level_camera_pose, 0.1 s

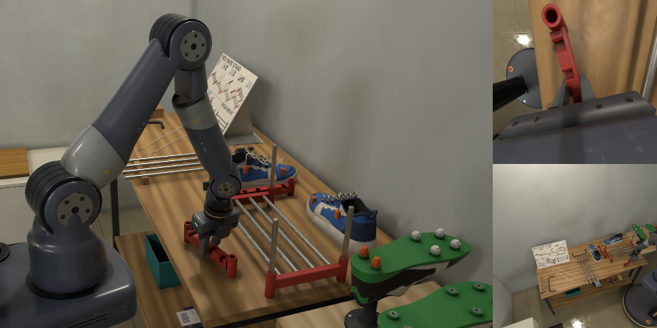R -57 736 1165, -16 97 20, 78 0 62, 22. Base. Camera 765, 2 39 92, 100 -5 0
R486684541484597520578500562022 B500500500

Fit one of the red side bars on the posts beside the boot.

R488675540485597521582500558000
